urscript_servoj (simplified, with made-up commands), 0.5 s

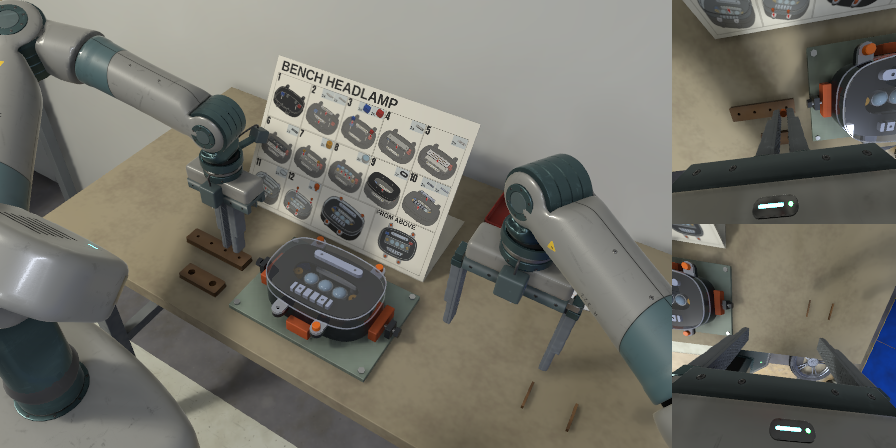R joints 113 53 -86 114 -68 104 -121, 502 -280 167, 0 0 -100, 10 -99 0, 128. L joints 123 45 -116 128 108 -76 82, 466 211 55, 0 0 -100, 11 -99 0, 12. Torso joints 559. Camera -15 -396 840, 57 44 -70, 62 -78 2
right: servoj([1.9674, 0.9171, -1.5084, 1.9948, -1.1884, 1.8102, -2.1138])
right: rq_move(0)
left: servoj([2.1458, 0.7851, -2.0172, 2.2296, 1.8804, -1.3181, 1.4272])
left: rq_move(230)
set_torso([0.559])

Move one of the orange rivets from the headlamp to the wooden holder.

left: servoj([2.1212, 0.7714, -2.0261, 2.2499, 1.8389, -1.2931, 1.4650])
left: rq_move(255)
